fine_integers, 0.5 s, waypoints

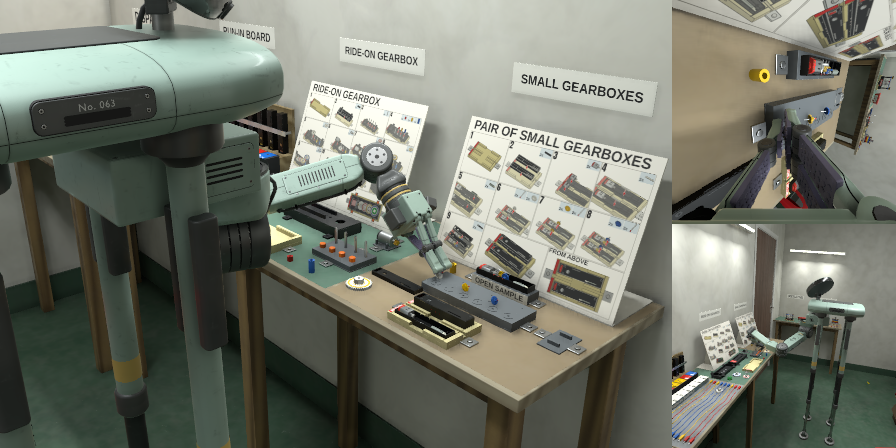R 691 -5 39, 0 -74 -68, 3 -68 74, 1. Base. Camera -261 -836 628, 59 71 -37, 77 -64 -1
69074,-493,3852,23147,290,-149,102,0,0,0

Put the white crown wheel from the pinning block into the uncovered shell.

68996,419,4749,23169,254,-160,900,2,-19,1
